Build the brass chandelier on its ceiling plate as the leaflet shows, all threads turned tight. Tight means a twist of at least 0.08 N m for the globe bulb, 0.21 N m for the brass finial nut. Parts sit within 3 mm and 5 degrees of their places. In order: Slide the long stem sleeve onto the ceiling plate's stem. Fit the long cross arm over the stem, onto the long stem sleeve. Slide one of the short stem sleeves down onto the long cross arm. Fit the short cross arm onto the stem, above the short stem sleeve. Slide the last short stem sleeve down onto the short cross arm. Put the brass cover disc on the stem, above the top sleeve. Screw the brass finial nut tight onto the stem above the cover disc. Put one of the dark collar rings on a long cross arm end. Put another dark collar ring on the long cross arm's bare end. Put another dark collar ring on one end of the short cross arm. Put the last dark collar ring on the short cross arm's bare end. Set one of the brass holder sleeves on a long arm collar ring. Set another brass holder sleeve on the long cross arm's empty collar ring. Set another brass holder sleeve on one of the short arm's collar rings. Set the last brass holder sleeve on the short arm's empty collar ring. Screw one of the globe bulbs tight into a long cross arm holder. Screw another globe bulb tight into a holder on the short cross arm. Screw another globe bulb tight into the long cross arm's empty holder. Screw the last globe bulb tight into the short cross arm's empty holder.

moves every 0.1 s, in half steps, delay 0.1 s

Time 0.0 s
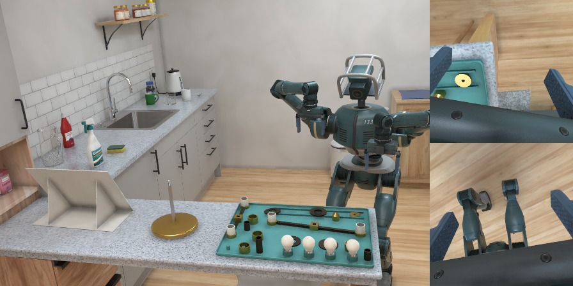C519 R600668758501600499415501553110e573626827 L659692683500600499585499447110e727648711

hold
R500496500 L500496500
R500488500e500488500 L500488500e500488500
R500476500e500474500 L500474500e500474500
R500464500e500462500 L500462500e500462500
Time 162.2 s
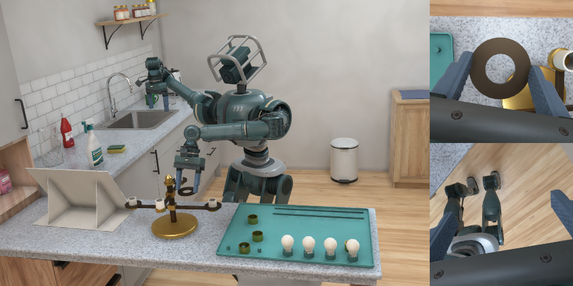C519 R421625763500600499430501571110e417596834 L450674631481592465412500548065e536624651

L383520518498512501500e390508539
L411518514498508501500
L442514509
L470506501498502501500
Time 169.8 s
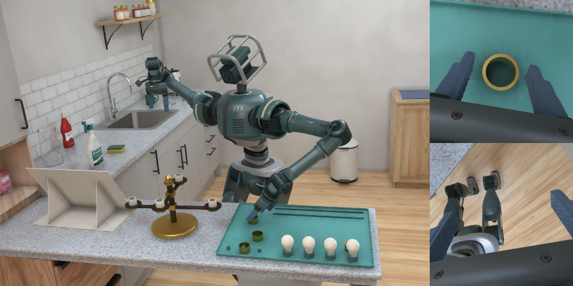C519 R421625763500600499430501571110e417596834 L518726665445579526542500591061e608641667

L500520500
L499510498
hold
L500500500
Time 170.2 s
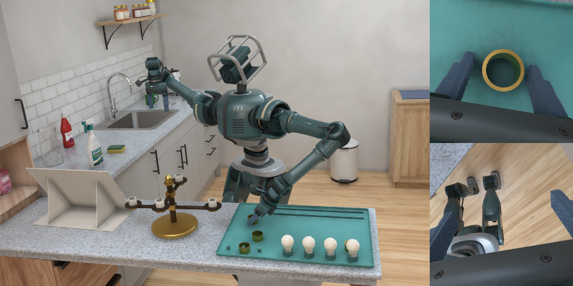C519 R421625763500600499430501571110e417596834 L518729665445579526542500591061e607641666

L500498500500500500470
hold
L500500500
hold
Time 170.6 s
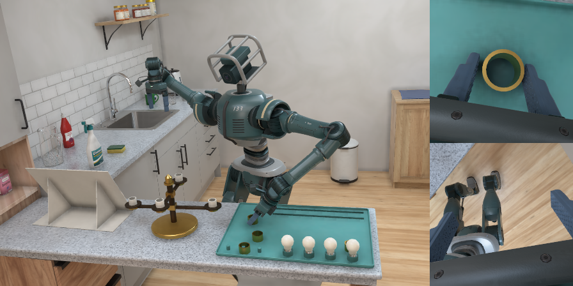C519 R421625763500600499430501571110e417596834 L518729665445579526542500591042e607641666

hold
hold
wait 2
L495478512
L483452524502498499500
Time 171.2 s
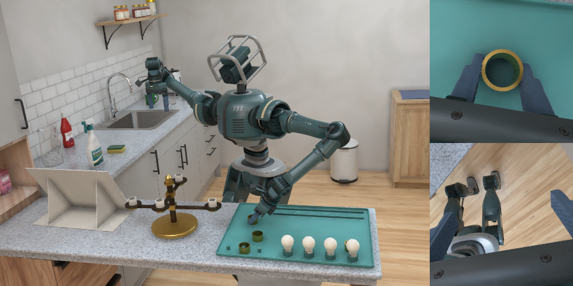C519 R421625763500600499430501571110e417596834 L518729666445579526542500591041e608641667

L454430535500494500500
L426420540500490500500
L407414541500486500500
L401416537502484499500
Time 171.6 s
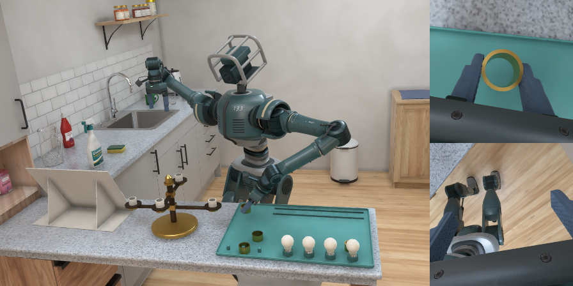C519 R421625764500600499430501571110e417596834 L506713673444579523537500593041e605641665

L397418533502482499500e420496444
L392420529501480502500e403488442
L389422526501478502500e389478444
L390426523500478500500e380480451
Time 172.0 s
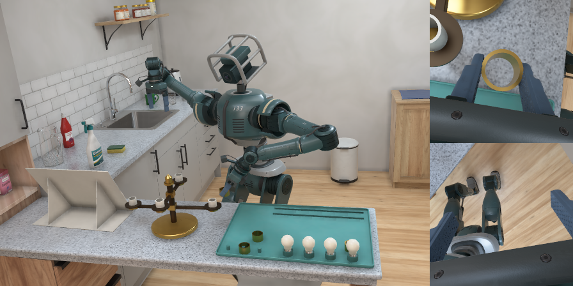C519 R421625763500600499430501571110e417596834 L484696679441579515525500597041e585639653

L387426520500478500500e367472464
L384430520500478500500
L383434518501476502500
L382438517501476502500
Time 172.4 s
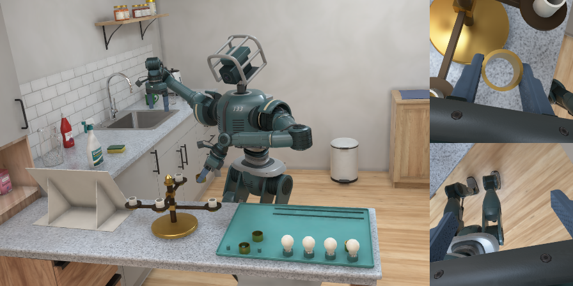C519 R421625763500600499430501571110e417596834 L460681683440580506509500600041e557633647

L379442514500478500500
L377448511500478500500
L371456507501478502500e377468539
L370468503500478503500
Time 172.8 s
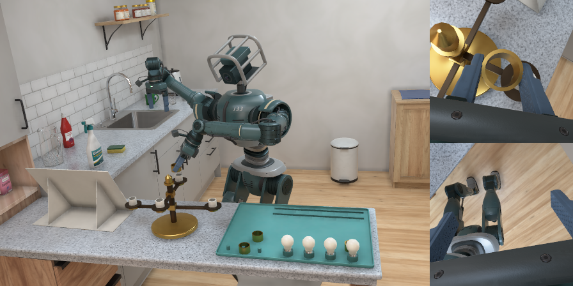C519 R421625763500600499430501571110e417596834 L434670686440580496493499600041e529626653

L370486496498478501500
L370508490498480501500
L381540478500482500500
L400572466498484501500
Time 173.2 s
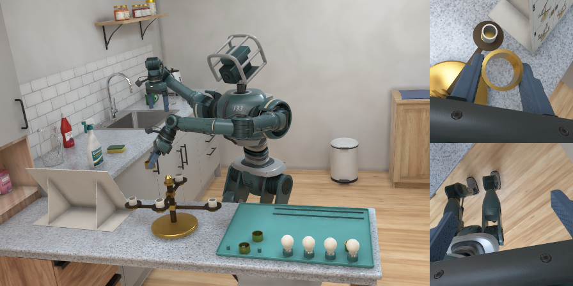C519 R421625764500600499430501571110e417596834 L407668685441580487478500597041e506627666

L429598458500486503500
L454606457500488503500
L476590465498490501500
L488562476498494501500
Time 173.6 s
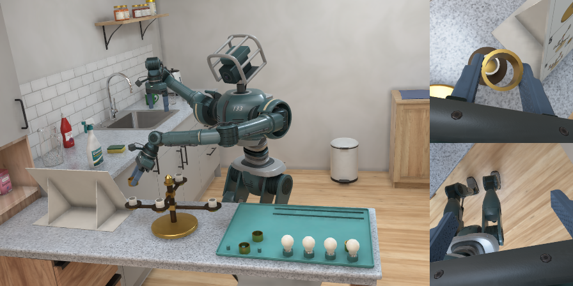C519 R421625763500600499430501571110e417596834 L393687678442579481468499595041e498638674

L497536484
L501518492
hold
hold
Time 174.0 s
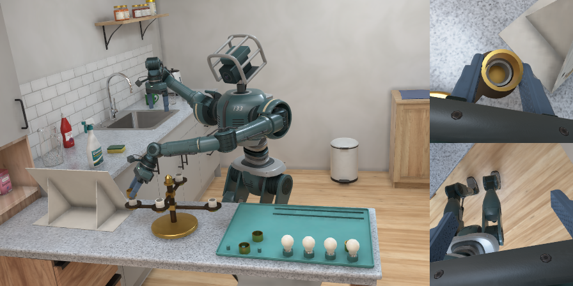C519 R421625763500600499430501571110e417596834 L392693675442579480467500594041e497641674

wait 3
L498502501
L497506503
L498510504
L500510503
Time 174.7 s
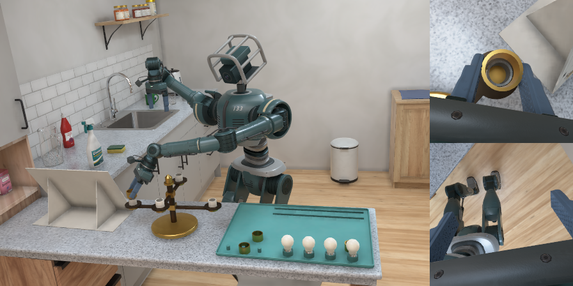C519 R421625763500600499430501571110e417596834 L392694676442579480467500594041e497642675

L500510500
L500508500
L500506500
L500506500
